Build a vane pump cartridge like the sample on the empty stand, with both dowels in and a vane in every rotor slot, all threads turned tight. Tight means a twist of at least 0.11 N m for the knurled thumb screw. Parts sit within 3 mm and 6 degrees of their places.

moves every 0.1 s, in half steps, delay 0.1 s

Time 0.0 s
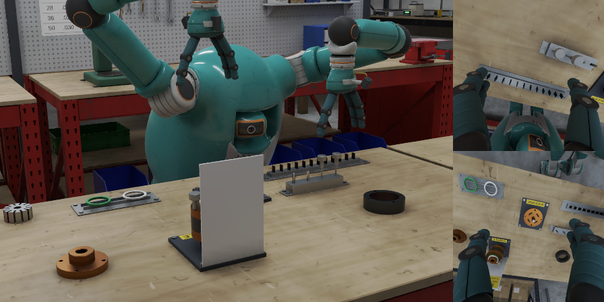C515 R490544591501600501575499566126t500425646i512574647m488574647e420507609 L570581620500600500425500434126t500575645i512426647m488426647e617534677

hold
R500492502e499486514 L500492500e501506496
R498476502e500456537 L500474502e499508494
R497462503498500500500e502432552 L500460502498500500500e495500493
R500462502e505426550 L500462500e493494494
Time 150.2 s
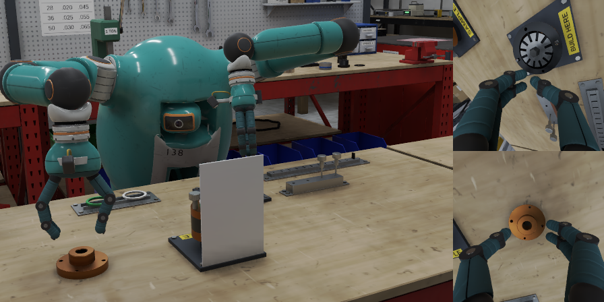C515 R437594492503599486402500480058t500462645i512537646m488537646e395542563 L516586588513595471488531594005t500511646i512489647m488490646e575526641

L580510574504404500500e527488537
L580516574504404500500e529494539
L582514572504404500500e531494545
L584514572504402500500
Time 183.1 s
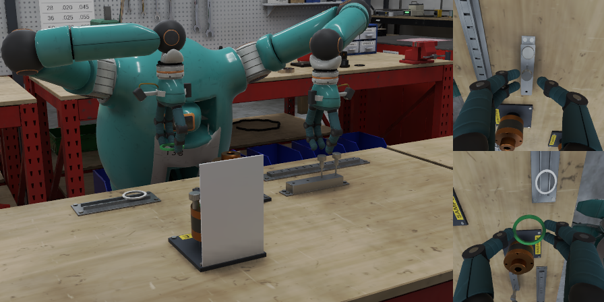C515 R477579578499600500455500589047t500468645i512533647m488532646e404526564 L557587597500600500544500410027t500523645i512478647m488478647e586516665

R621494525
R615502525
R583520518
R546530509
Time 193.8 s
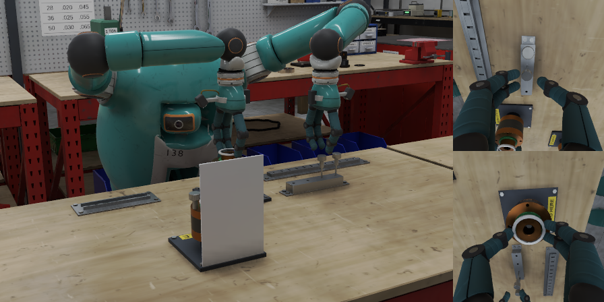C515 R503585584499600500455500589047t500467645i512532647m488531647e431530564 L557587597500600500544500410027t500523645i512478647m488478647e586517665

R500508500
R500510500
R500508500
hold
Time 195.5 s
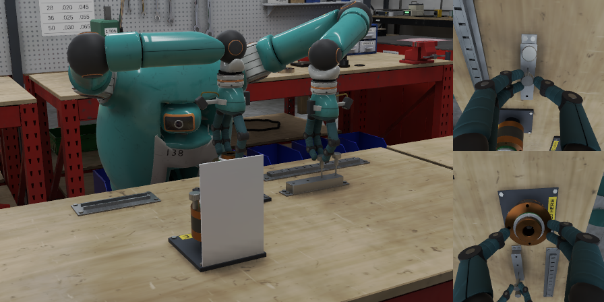C515 R502583583499600500455500589061t500460646i512538647m488538647e431527565 L556593597500600500544500410013t500516645i512485647m488486647e586518663

R439452470
R411462456 Lt500492497m500507498
R397474451
R388482447 Lm500506498
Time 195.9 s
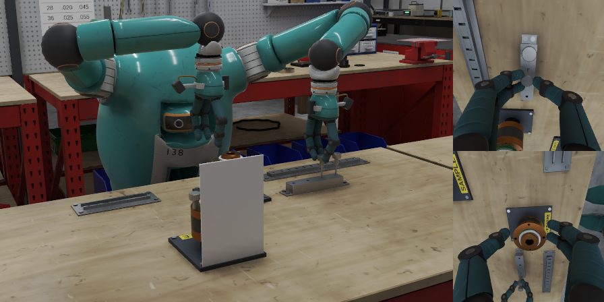C515 R485575575500600500455500589061t500460646i512538647m488538647e412525564 L556593597500600500544500410012t500515645i512485646m488487646e586518663

R388488447 Lt500495498i500506498m500503498
R388490447
R388494447 Lm500504499
R388494447e399502539 Lm500504499
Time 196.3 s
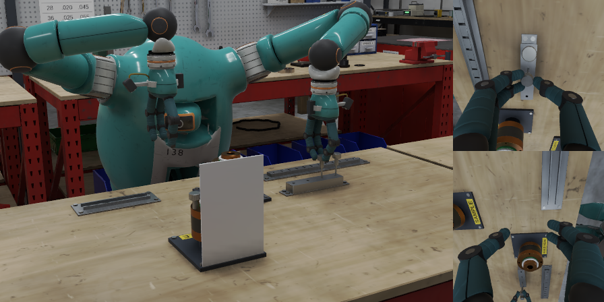C515 R461573564500600500455500589061t500460646i512538647m488538647e387527568 L556593597500600500544500410012t500515645i512485646m488487646e586518664

R393496449e409502543
R411498456e431502538
R435500468
R468498483
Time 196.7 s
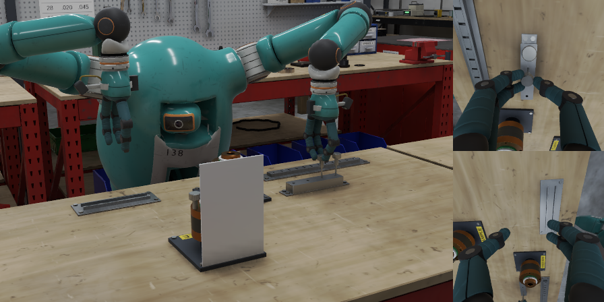C515 R442572554500600500455500589061t500460646i512538647m488538647e372527577 L556593597500600500544500410012t500515645i512485646m488487646e586519664

R490498494
R500500500
hold
L500498500
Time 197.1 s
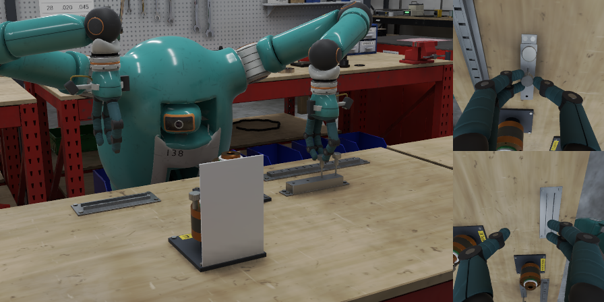C515 R441572554500600500455500589061t500460646i512538647m488538647e371527577 L556593597500600500544500410012t500515645i512485646m488487646e586519664

L500482500
L498460500
L492438498500496500500
L482426495500488500500e482464501
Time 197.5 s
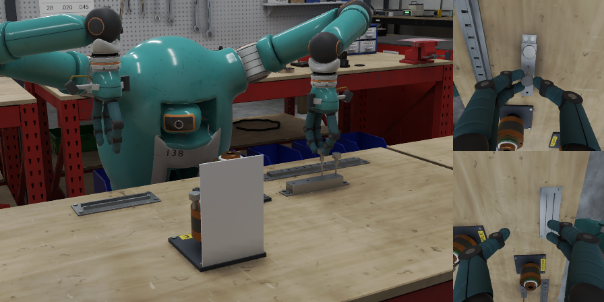C515 R441572554500600500455500589061t500460646i512538647m488538647e371527577 L555585597500600500545500411012t500515645i512485646m488487646e586516665

L454424487500474500500
L423426478500458500500
L403440473500446500500
L395454469500440500500
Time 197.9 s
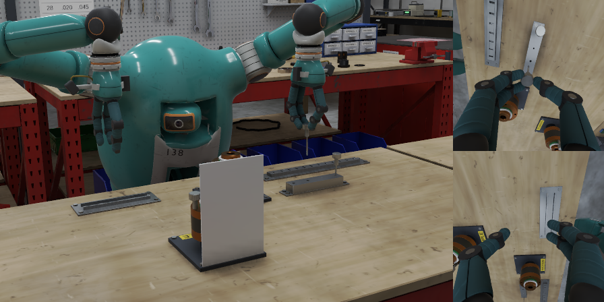C515 R441572554500600500455500589061t500460646i512538647m488538647e371527577 L541570593500600500569500427012t500515645i512485646m488487646e577507659

L391468469500438500500t500493498i500507498m500505499
L387476469500436500500t500492497m500505498e420462446
L385484469500436500500i500508497m500506498e413464448
L385492467500436502500e411472450
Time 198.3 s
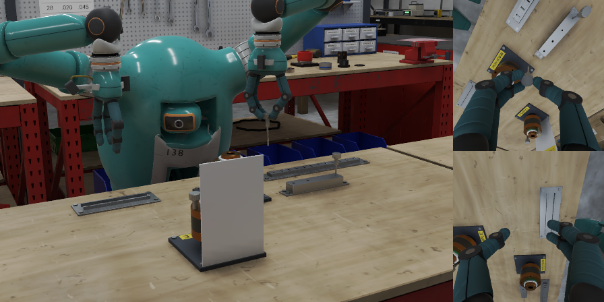C515 R441572554500600500455500589061t500460646i512538647m488538647e371527577 L517564586500600500594500466012t500515645i512485646m488487646e560499647

L387502469500436502500
L395512471500440500500m500505498
L423526480500456500500
L458532489498474502500
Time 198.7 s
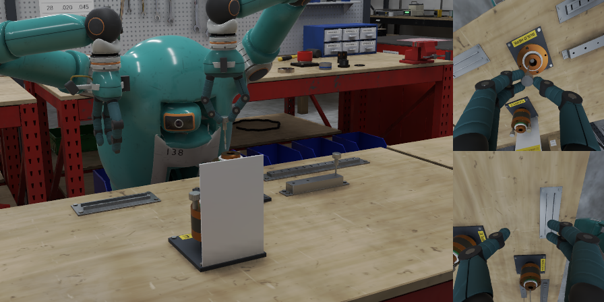C515 R440572554500600500455500589061t500460646i512538647m488538647e371527577 L495567580500600501600499507011t500515645i512485646m488487646e542497637

L486522494
L498508498
L500502500500500500500
hold
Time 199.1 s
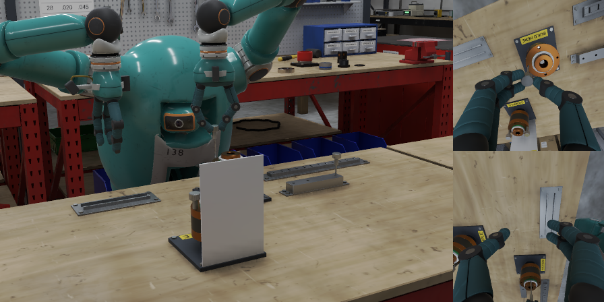C515 R441572554500600500455500589061t500460646i512538647m488538647e371527577 L494570580500600500599500512011t500515645i512485646m488487646e541498636

hold
hold
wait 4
L502502500
L504506498498500502500
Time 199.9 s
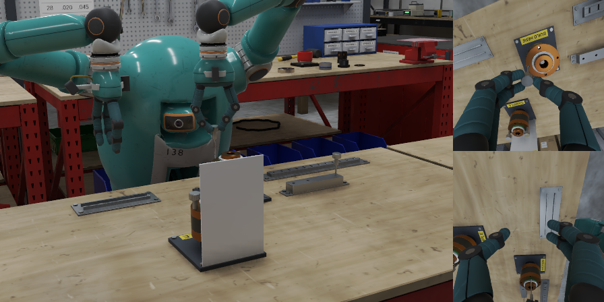C515 R441572554500600500455500589061t500460646i512538647m488538647e371527577 L494570580500600500599500512011t500515645i512485646m488487646e541498636

L504508496496500504500
L502508496
L500506500
L498506500
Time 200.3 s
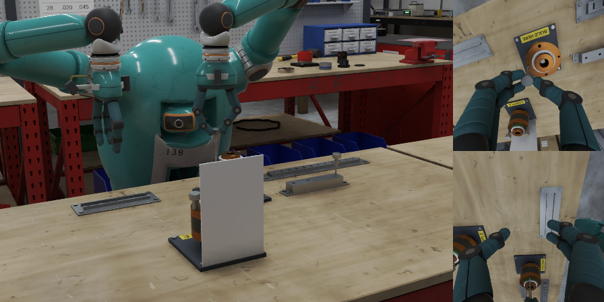C515 R441572554500600500455500589061t500460646i512538647m488538647e371527577 L494572579498600498599502512011t500515645i512485646m488487646e543498636

L500506500
L500508500
L500508500
L500510500
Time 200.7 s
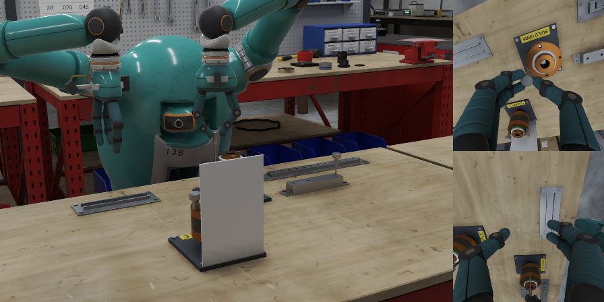C515 R441572554500600500455500589061t500460646i512538647m488538647e371527577 L494574579498600498599502512011t500515645i512485646m488487646e543499636

L500512500
L500512500
L500510500
L500510500
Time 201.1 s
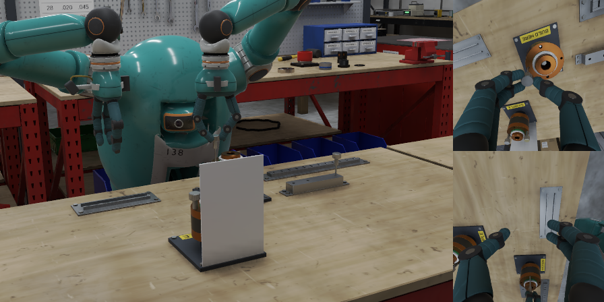C515 R441572554500600500455500589061t500460646i512538647m488538647e371527577 L494576579498600498599502511011t500515645i512485646m488487646e543500635

L500512500
L500512500
L500512500
L500510500
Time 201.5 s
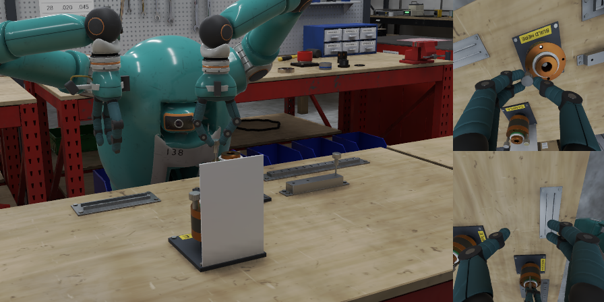C515 R441572554500600500455500589061t500460646i512538647m488538647e371527577 L494579579498600498599502512011t500515645i512485646m488487646e543501634

L500510500
L500510500
L500512500
L500512500
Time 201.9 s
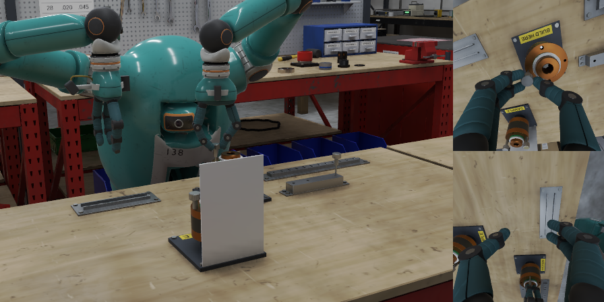C515 R441572554500600500455500589061t500460646i512538647m488538647e371527577 L494581579498600498599502512011t500515645i512485646m488487646e543502634

L500512500
L500510500
L500508500
L500508502
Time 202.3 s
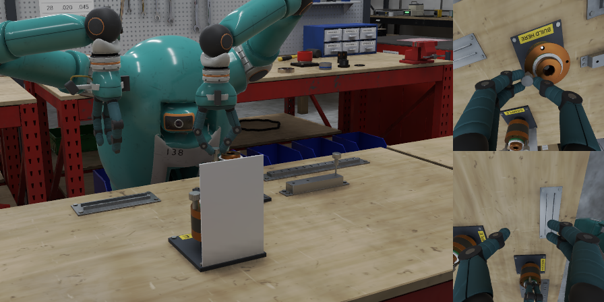C515 R441572554500600500455500589061t500460646i512538647m488538647e371527577 L494583579498600498599502512011t500515645i512485646m488487646e543502633

L500508500
L500508500
L500500500
hold
hold
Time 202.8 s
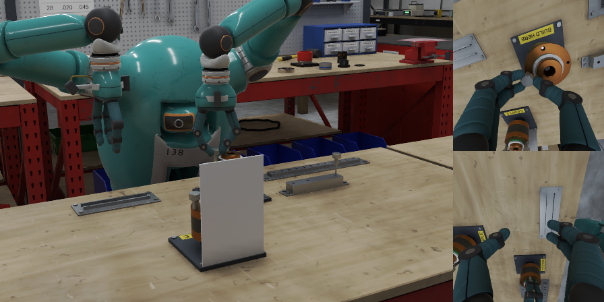C515 R441572554500600500455500589061t500460646i512538647m488538647e371527577 L494584579498600498599502512011t500515645i512485646m488488646e543503633

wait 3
L500500500502548498500t500491497i500509497
L498498498502596496500t500490496m500506498
L498498498502614496500
L498498500500614498500i500510496
